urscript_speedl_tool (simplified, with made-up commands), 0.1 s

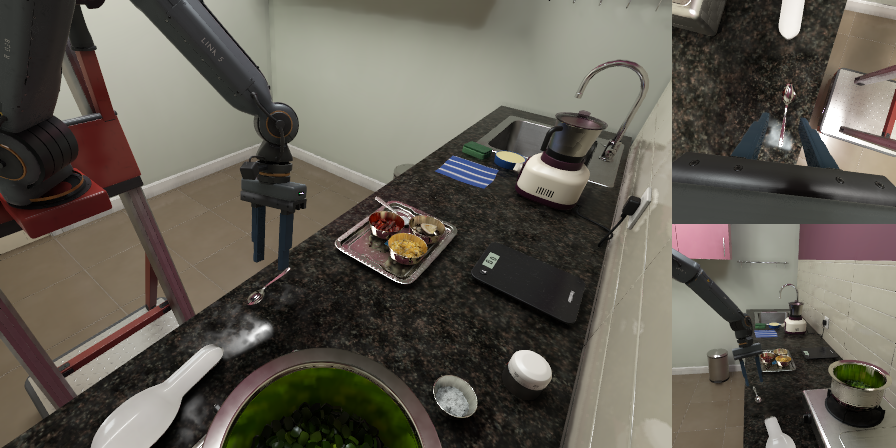R -105 498 544, -3 94 -34, -87 15 48, 53. Camera 565, 4 59 81, 100 -6 0

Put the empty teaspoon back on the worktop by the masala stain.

speedl(in_tool([0.080, 0.050, -0.175, 0.03, -0.02, 0.00]), a=5)
rq_move(89)
